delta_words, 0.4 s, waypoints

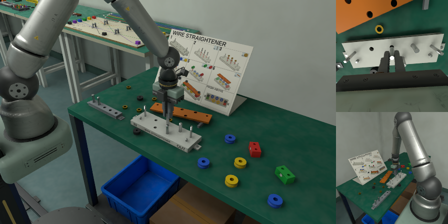R 5 553 850, 0 100 0, 78 0 -62, 11. Base. Camera 627, 1 54 84, 100 -1 0

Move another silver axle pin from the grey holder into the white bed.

R down 15 tipaway 0 close 11 B500500500
